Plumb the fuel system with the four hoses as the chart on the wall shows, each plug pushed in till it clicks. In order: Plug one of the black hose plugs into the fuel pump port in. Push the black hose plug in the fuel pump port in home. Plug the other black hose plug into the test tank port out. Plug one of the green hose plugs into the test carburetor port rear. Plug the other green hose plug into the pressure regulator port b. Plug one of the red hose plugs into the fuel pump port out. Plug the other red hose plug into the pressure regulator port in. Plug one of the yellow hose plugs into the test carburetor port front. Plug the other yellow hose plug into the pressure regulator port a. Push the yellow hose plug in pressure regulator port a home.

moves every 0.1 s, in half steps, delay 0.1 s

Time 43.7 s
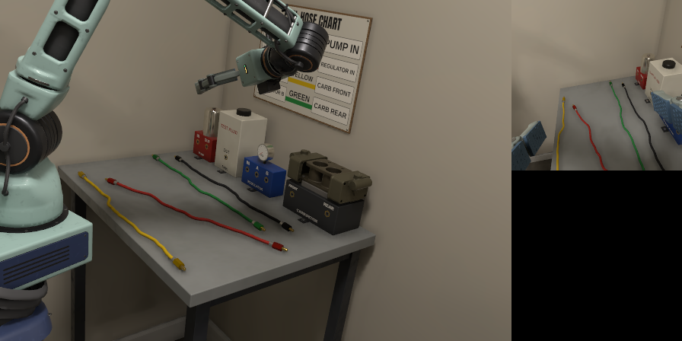C520 R491556530450543575579486560138e447492456

hold
B500502496
B500508486
B500517474
B499524463
B499528455
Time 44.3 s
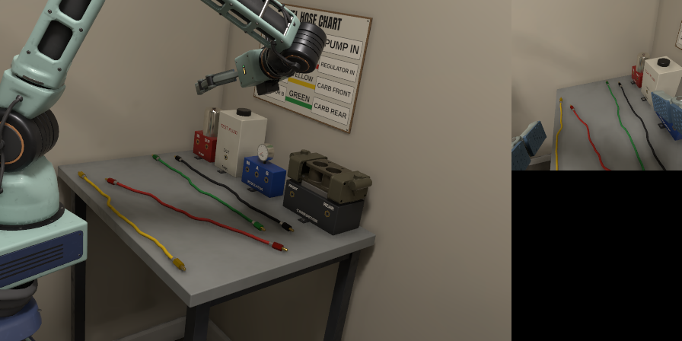C520 R492556528454543578582487556138e445492457

B500530451
B500530451
B500527456
B500522465
B500515476
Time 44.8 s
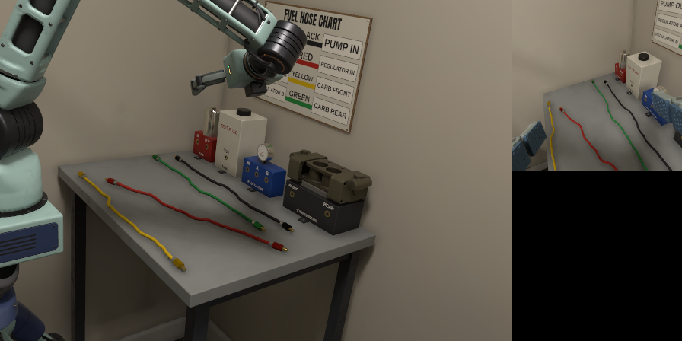C520 R492556521468543584590486541138e433492459

B500507489
hold
hold
hold
hold
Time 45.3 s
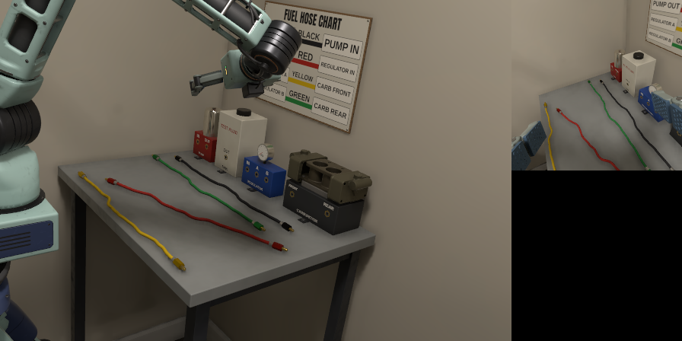C520 R492556520471543585592486538138e430492460

R492504527497498500460
R483510555494496501460
R475514579493494502460
R471514591490494503460
R469516600490494503460
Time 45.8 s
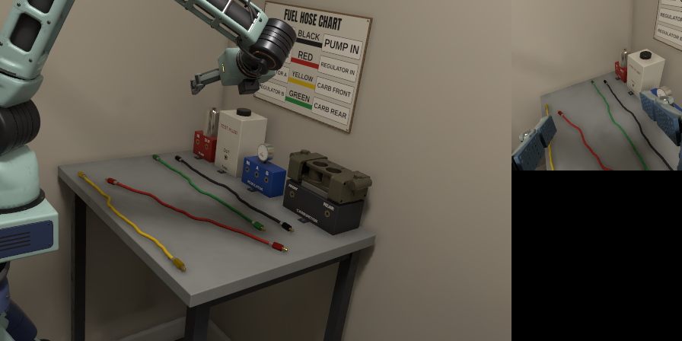C520 R488559533467546582590489542109e430492463

R468516601490494500460
R469518600492494501460
R469520600492496501460
R469526600492496501474
R470532598492494501500
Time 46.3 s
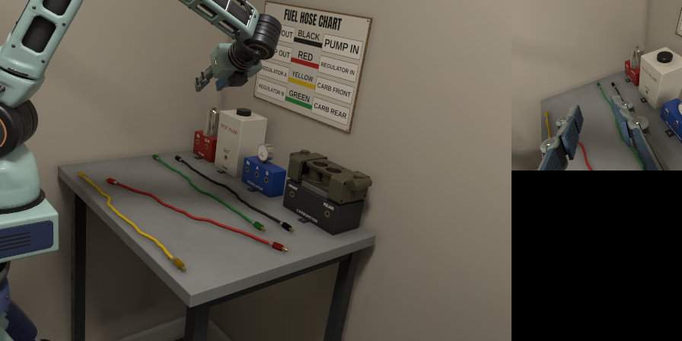C520 R479564561462553576588495548036e432493472

R471538596494494501500
R472542595496496502500
R472546589497496500500
R473552590497496500500
R475556589497496500500
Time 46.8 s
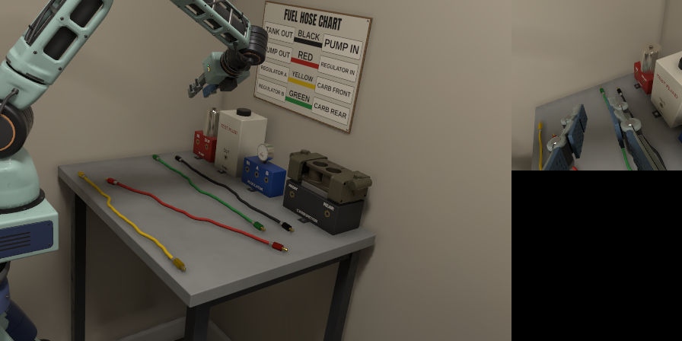C520 R471575587456556570584499554032e440499484

R474560586500496500500
R475562585501496498500
R478564581500496500500
R479568580500496500500
R477570579
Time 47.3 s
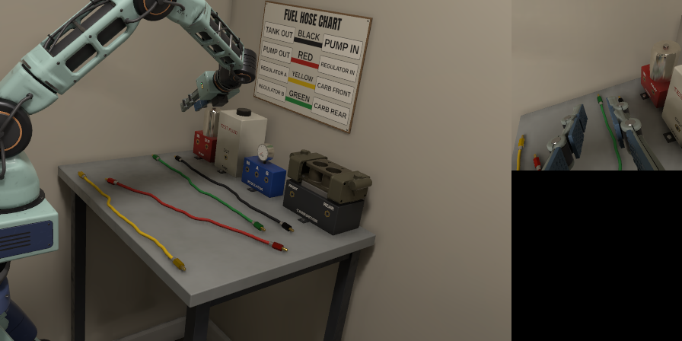C520 R464592611452557567581501558032e449511500

R477570579501498498500
R477572579503496500500
R480574578503496500500
R482572577501496498500
R485572572501498498500
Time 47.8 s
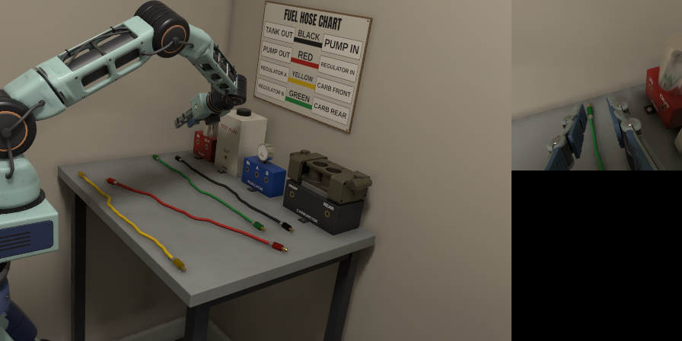C520 R457612633448556565578500562032e454530517

R491574564502498501500
R504566541502498501500
R511554521
R512530507501500498500
hold
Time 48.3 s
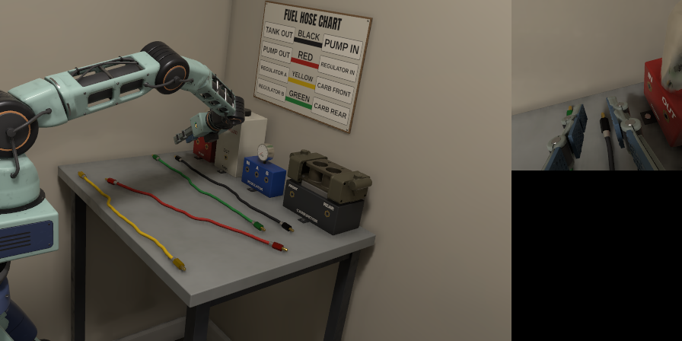C520 R456629645446556563576501565032e454552531

hold
R500500500
R500504500
R498520503500502500500
R494538505500504500500
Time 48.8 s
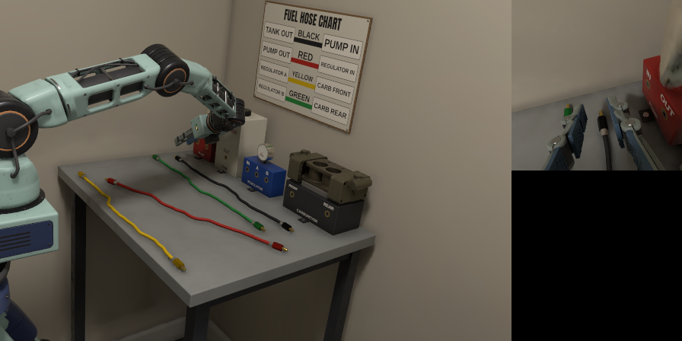C520 R457630645447556563576500564032e454553531

R494548505
R495548504500502500500
R498542503
R499532502
R500518500
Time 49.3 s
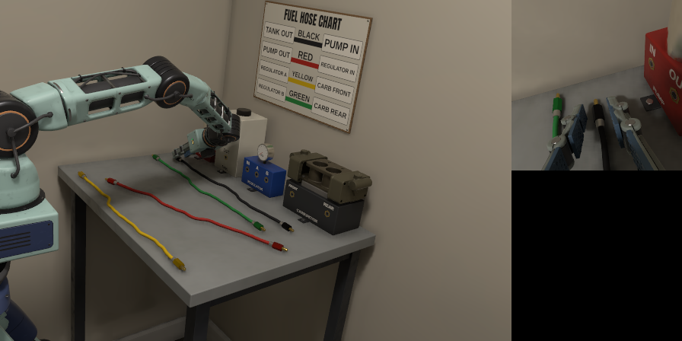C520 R455642646448556564578500563032e454560533

hold
hold
R500500500500500500468
hold
hold
hold
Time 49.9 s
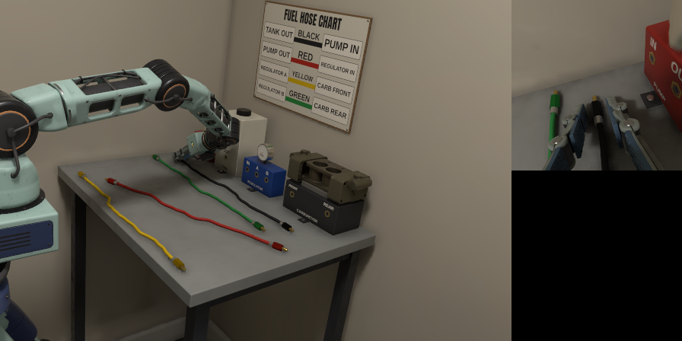C520 R455643646448556564578500563025e454562533

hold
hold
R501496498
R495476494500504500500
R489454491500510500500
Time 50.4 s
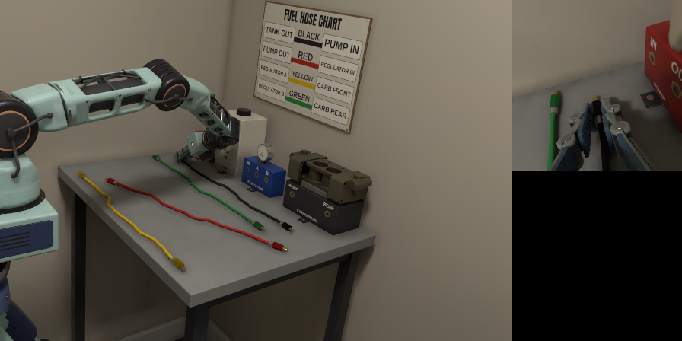C520 R455643646448556564578500563015e454561533

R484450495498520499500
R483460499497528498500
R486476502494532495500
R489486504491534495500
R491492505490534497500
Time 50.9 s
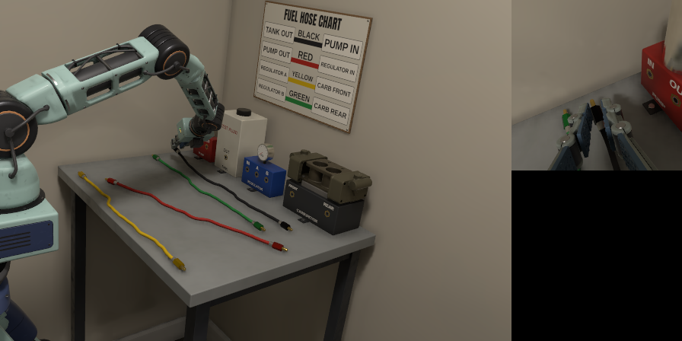C520 R452633645463558573589500545015e453541526

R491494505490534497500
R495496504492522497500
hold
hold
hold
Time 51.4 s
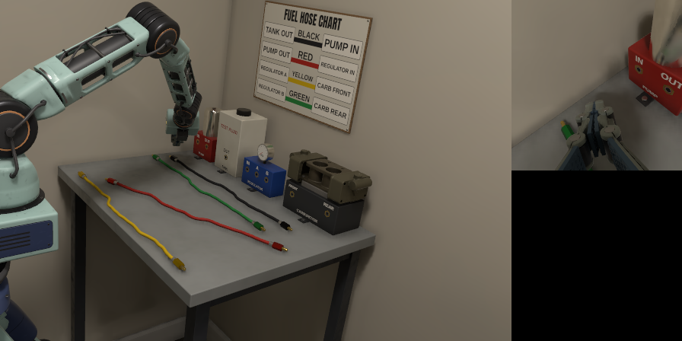C520 R450631646482564575597500523000e448532526

R500498500500498500532
R502494497502494501500
R505488494503486502500
R506490495504478501500
R505494496506474502500
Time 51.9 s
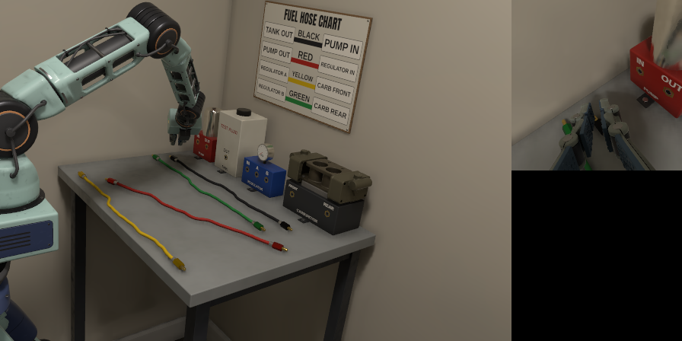C520 R451630645478563574596500529018e449532525

R502498497506470505500
R505502494506470505500
R504506495506472502500
R504508495506474502500
R504514495505478504500
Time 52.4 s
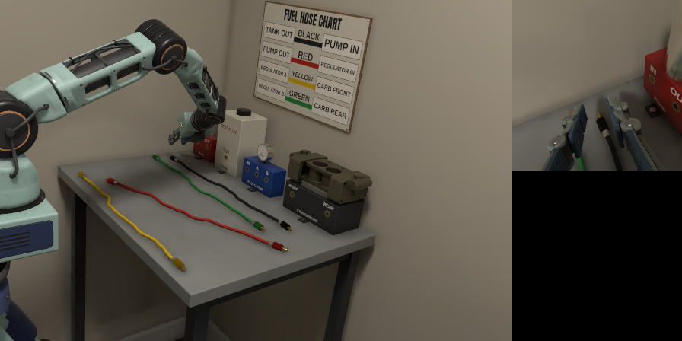C520 R452629644457558569585500553032e452541527

R505518494503484502500
R502512497502492501500
hold
hold
R498524506500496500500
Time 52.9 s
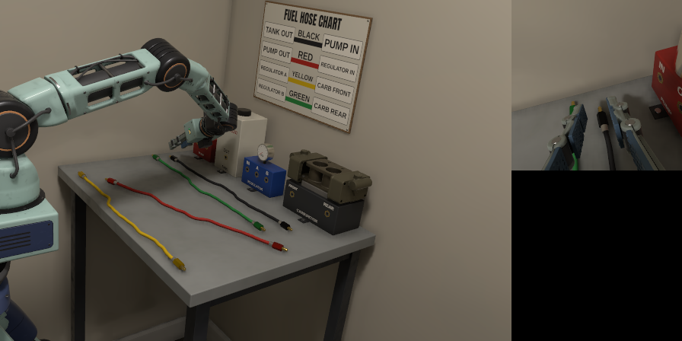C520 R452632643447556564577500563032e454550530

R494548511500492500500
R495554509
R498540503
R500522500
hold
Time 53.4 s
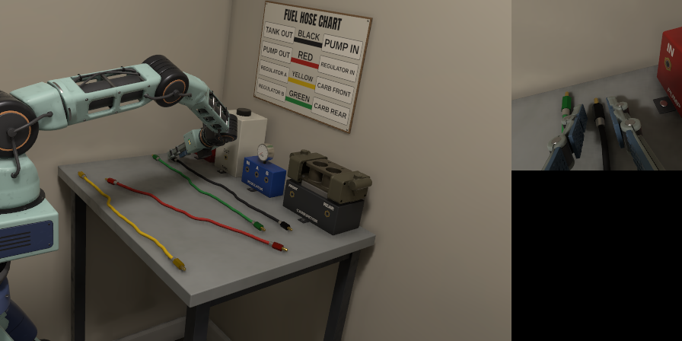C520 R451642645445556562575500566032e454560533

hold
R500500500
R500500500500500500468
hold
hold
hold
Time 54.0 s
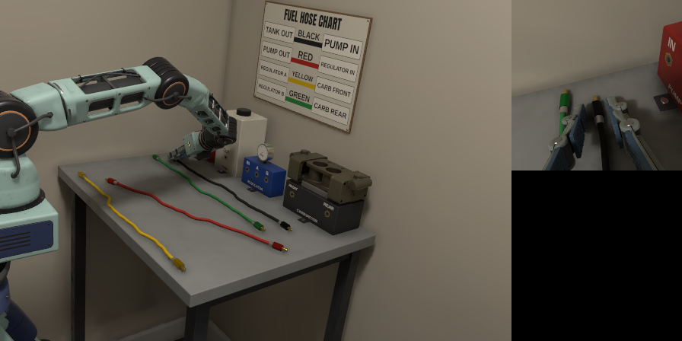C520 R451643645445556562575500566026e454561533

hold
hold
R500496500
R500474500500504500500
R500452503500510500500
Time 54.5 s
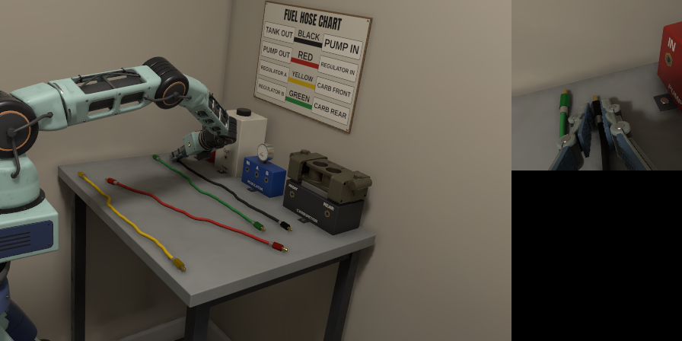C520 R451643645445556562575500566014e454560533

R496450505498520499500
R492464507497530498500
R492478504495534496500
R495486504491534495500
R492492507490534497500
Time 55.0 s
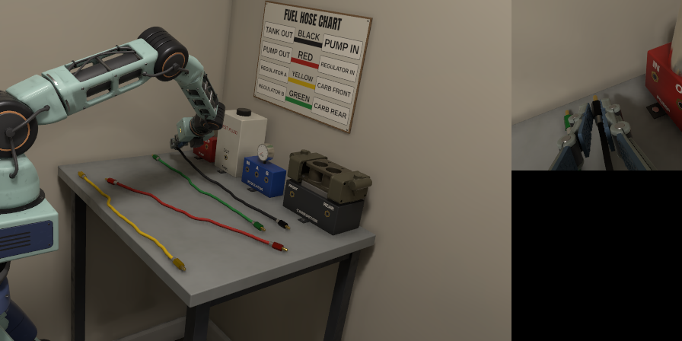C520 R451633646461558572588500548014e453542528

R491494508490536497500
R494496505490536497500
R494496505490536497500
R494496508491536498500
R495496509494536498500
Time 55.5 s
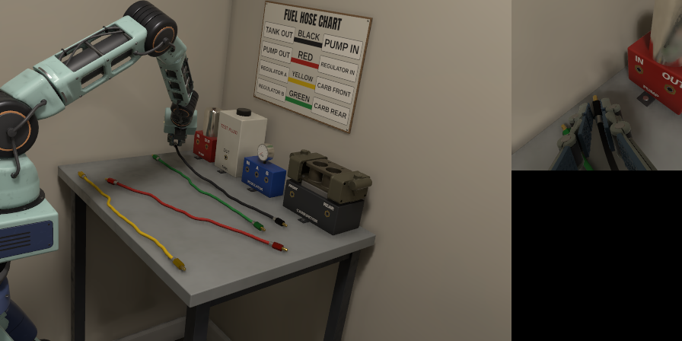C520 R449631648487565575599501516014e445530527

R494496508496536499500
R497498508498536499500
R497496510503536500500
R501494511507536498500
R499494512510536497500
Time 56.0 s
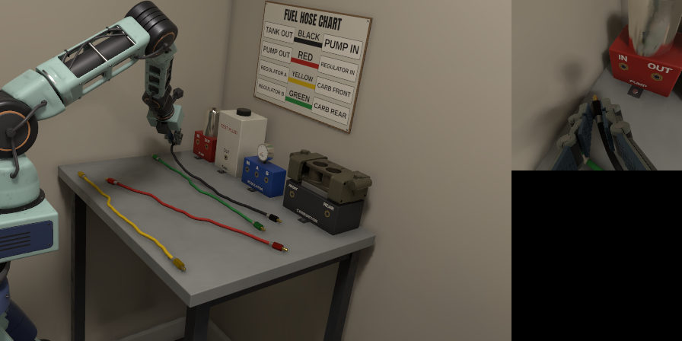C520 R448630650514567573598500482014e447533527

R497496513511536499500
R500498513511536496500
R500498513509536495500
R500500513509536495500
R503500512509536495500
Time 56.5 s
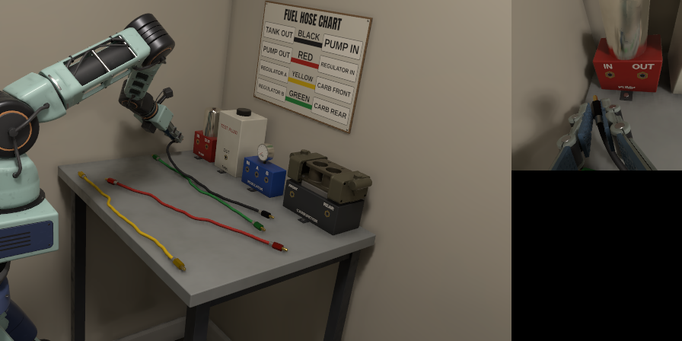C520 R448629653540560569587500450014e444539534

R508504516506536495500
R513508520502534497500
R520514520501526498500
R524516518500520500500
R516510512
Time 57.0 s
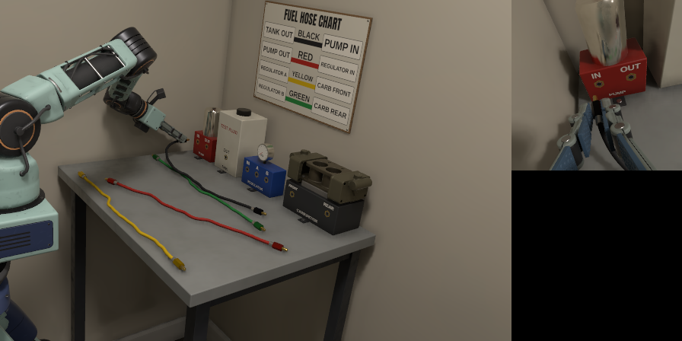C520 R450631658562555556567500426014e432549545

hold
R498498499501500498500
hold
hold
R512502504499502502500
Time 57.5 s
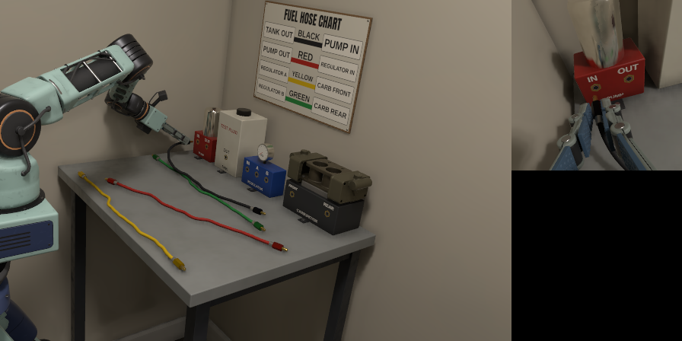C520 R452632659565555553564500423014e430552547

R521504509
R519504512499502502500
R514500511
R513498513
R514498511
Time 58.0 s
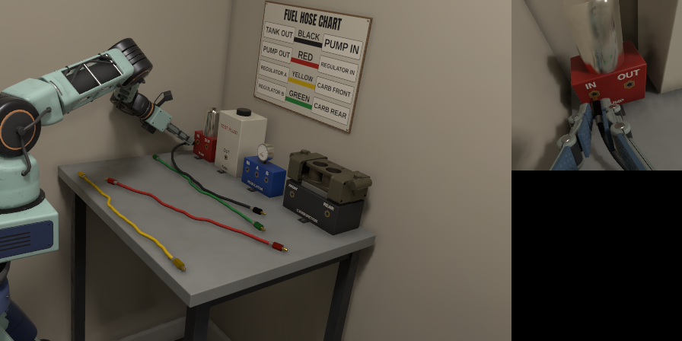C520 R456632661565556552562500422014e430555548

R514498511
R517498513503500500500
R517498511511500506500
R518496509520500513500
R520496510523498515500
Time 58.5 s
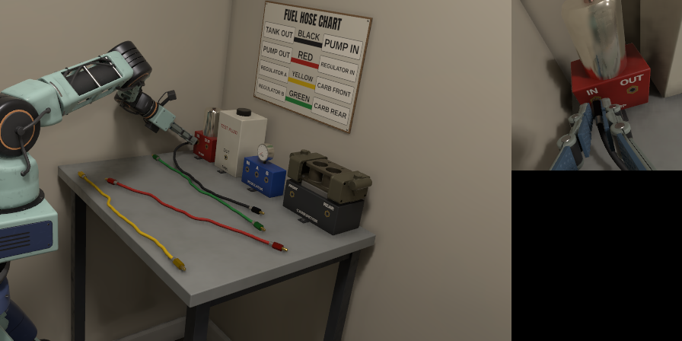C520 R458632663564557552562503422015e431556548

R523496513523500515500
R523496513522500514500
R523496513521500511500
R520496513515502507500
R513500510508500503500
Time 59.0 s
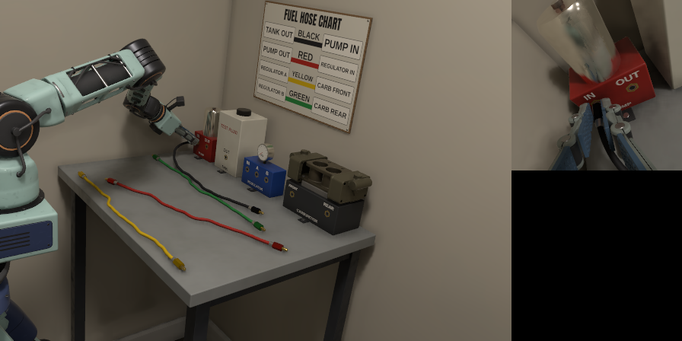C520 R460632663555555563560527425013e440554542

R506500505
R500500500504500498500
R497502498
R495502496
hold
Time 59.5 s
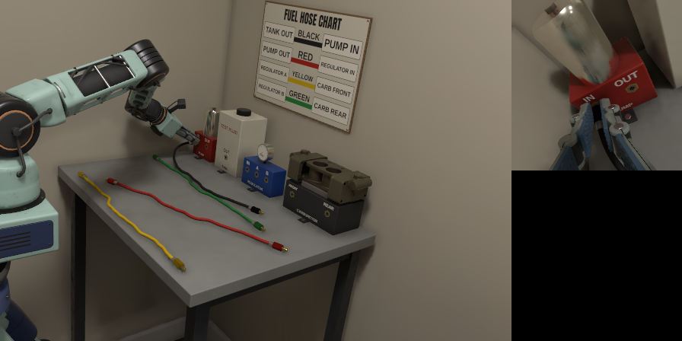C520 R461632663554553565560531426013e441553542

hold
hold
R498502499
R502502501
hold
hold
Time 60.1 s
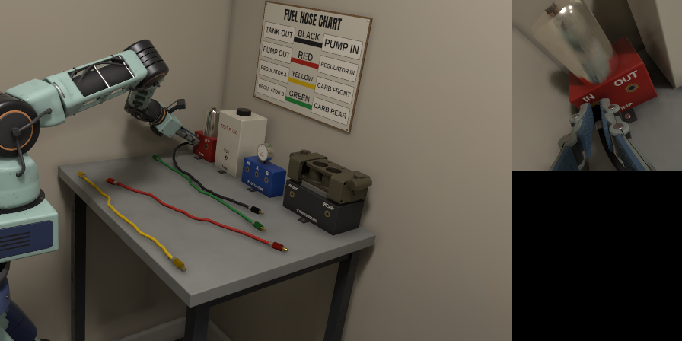C520 R460632663554553565560531426013e441554542

R502502501499500502511
hold
hold
hold
hold
R497498500496500495500
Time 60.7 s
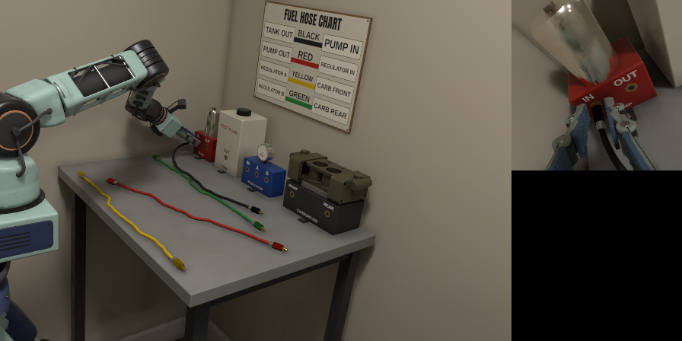C520 R461633663554554565559531426024e441554542

R496498499490500490500
R493500500483500487500
R496502499479500484500
R493502500481498483500
R494500498482498484500
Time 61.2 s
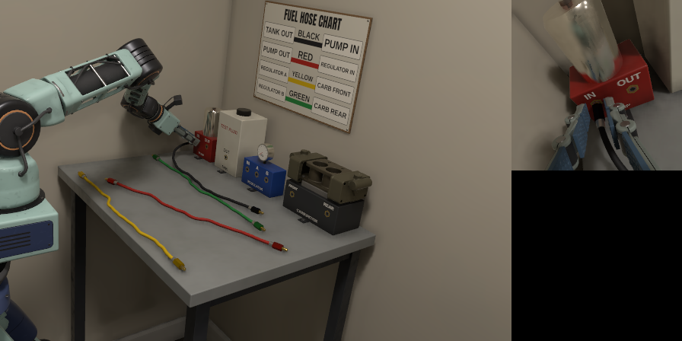C520 R460633663559555559562516423024e436554545

R496500499484500488500
R497500500489500491500
R498500499494500495500
hold
hold
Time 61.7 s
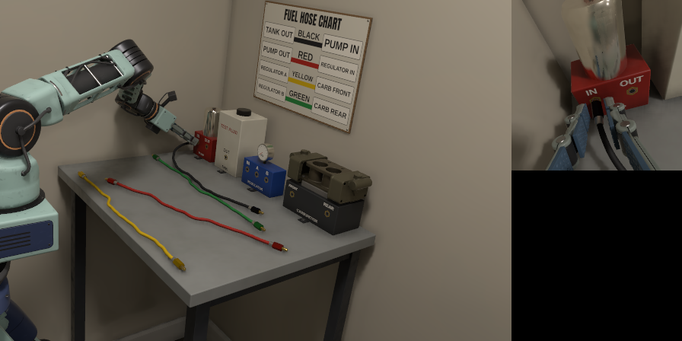C520 R458633663564556553564500423024e430555548

hold
R500500500500500500476
hold
hold
hold
hold
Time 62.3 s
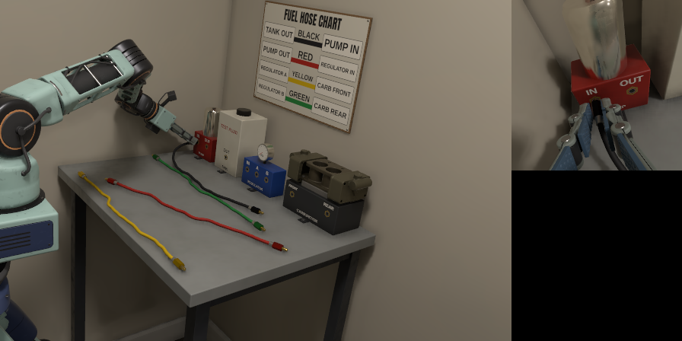C520 R458633663564556553564500423015e430555548

hold
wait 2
R505498506
R513498510502500501500
R514496511511500506500
R517496511519500512500
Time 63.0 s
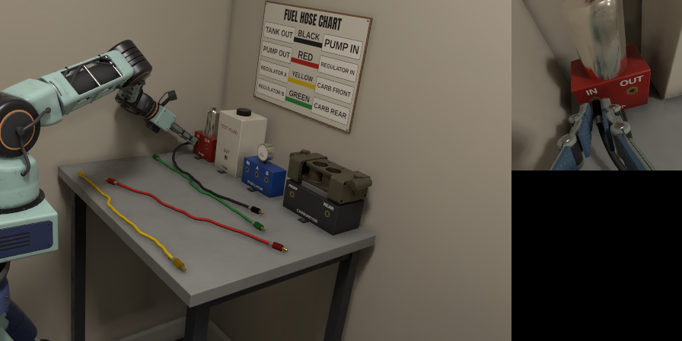C520 R458633663563557552563500423014e430556548

R520498510523500515500
R520500510523498515500
R521498511523500515500
R521496511523500515500
R517498511515500509500
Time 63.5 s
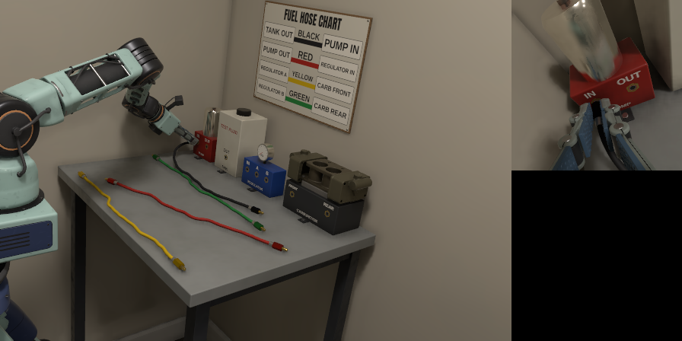C520 R460633663555556562562524425013e438553543

hold
hold
R505498504
R498498499
R497498498
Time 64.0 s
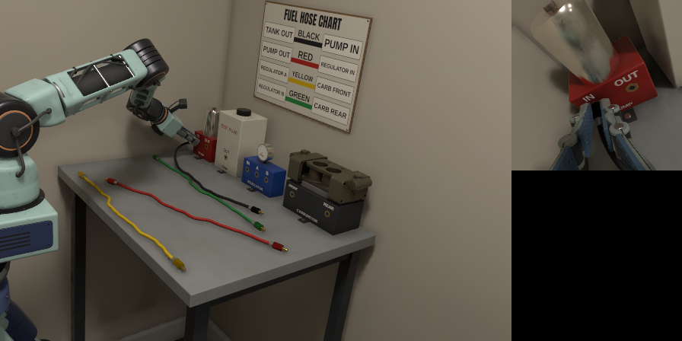C520 R461633663552554566560531426013e441553541

hold
hold
R498498499501500498519
hold
hold
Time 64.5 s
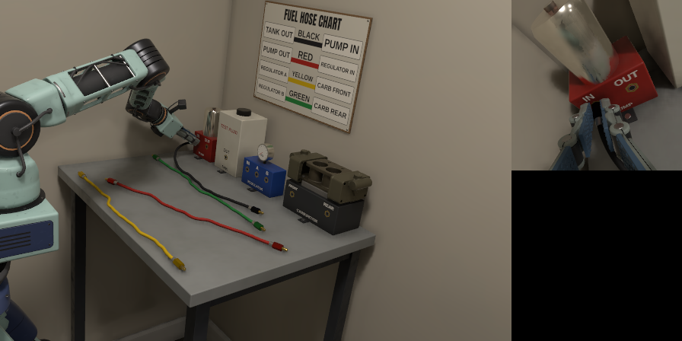C520 R460633663553553566561531427016e441553541

hold
hold
hold
R495494494495502496500
R485480486489502491500
R480464474485506486500
